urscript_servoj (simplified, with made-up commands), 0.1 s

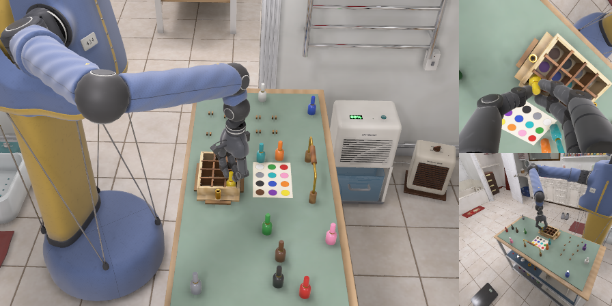R joints 109 39 -118 111 -70 10 20, 705 -209 89, -4 2 -100, -77 64 4, 4, tips 0 -15 175, 15 14 178, -15 9 175. Torso joints 692. Base. Camera 1113 -1448 1309, -24 71 -66, 95 32 0
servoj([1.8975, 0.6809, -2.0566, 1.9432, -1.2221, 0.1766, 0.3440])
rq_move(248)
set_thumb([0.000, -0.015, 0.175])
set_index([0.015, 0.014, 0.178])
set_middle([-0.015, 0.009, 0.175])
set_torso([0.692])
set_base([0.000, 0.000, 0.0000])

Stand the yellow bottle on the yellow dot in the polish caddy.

rq_move(255)
set_thumb([0.000, -0.013, 0.174])
set_index([0.015, 0.012, 0.177])
set_base([0.000, 0.000, -0.0003])
